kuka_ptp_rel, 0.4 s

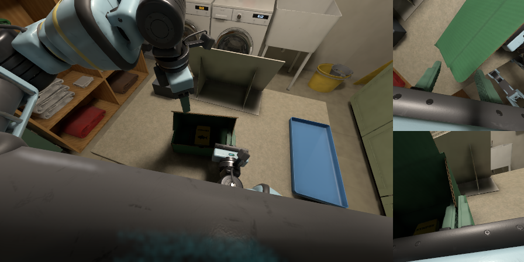R joints 38 22 -71 113 -60 -74 85, 460 -57 114, 100 1 -3, 1 -100 -6, 2. L joints 108 33 -75 115 87 -101 21, 437 112 277, 16 -3 -99, -85 -51 -12, 64. Torso joints 466. Base. Head 11 57. Camera 144 14 571, 54 10 -83, 19 -98 0

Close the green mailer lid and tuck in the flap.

R: PTP_REL {A1 0.02, A2 -0.11, A3 -0.03, A4 -0.07, A5 -0.01, A6 -0.03, A7 -0.08}
R: GRIP(0.0)
L: PTP_REL {A1 2.89, A2 -10.07, A3 -5.37, A4 -19.01, A5 5.83, A6 0.66, A7 -29.40}
